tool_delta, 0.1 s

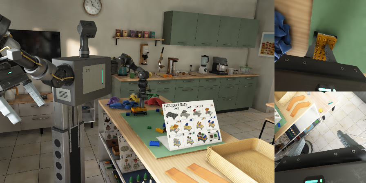R -294 211 548, 56 83 0, -8 6 -100, 110. L 70 616 1817, 0 100 0, 36 0 -93, 32. Base. Camera 702, 1 26 97, 100 -5 0

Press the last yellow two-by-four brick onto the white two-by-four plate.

R501501501 L501501498500500500507 B500500500
